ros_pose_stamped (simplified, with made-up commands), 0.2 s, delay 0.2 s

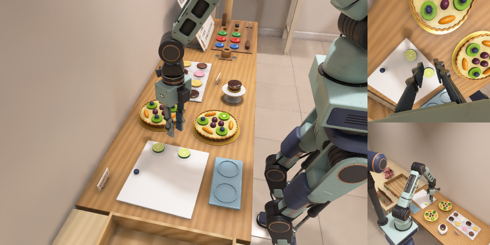R 507 137 85, -1 -1 -100, -49 -87 1, 30. Base. Camera 336 775 678, 16 -74 -65, -97 -22 1
pose: {position: {x: 0.5067, y: 0.1372, z: 0.0847}, orientation: {x: 0.967, y: -0.254, z: -0.005, w: 0.004}}
gripper: {position: 0.0297}
base: {forward: 0.0000, left: 0.0000, turn_left: 0.000}

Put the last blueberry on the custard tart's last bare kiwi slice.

pose: {position: {x: 0.5527, y: 0.2140, z: 0.0804}, orientation: {x: 0.967, y: -0.254, z: -0.004, w: 0.002}}
base: {forward: -0.0002, left: -0.0002, turn_left: 0.000}
